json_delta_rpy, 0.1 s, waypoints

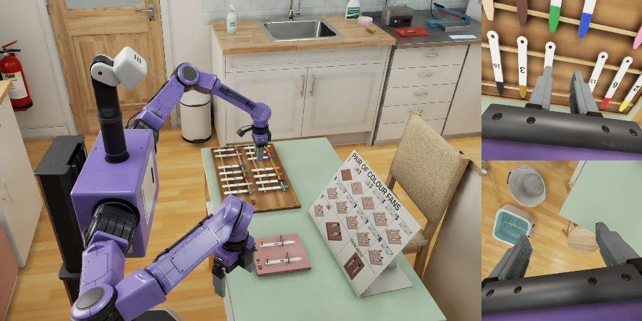R 383 -316 1052, 0 0 -100, 68 74 0, 94. L 500 502 875, 0 -1 -100, -15 99 -1, 28. Base. Camera 372 -1055 1910, 3 83 -56, 100 -3 1

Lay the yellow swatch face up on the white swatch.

{"right": {"position": {"x": 0.6, "y": -0.9, "z": 0.0}, "rotation": {"roll": -0.3, "pitch": 0.4, "yaw": 0.0}}, "left": {"position": {"x": -6.6, "y": 66.1, "z": 0.4}, "rotation": {"roll": 0.2, "pitch": -0.2, "yaw": 0.1}}, "base": {"forward": 0.2, "left": 0.0, "turn_left": 0.1}}
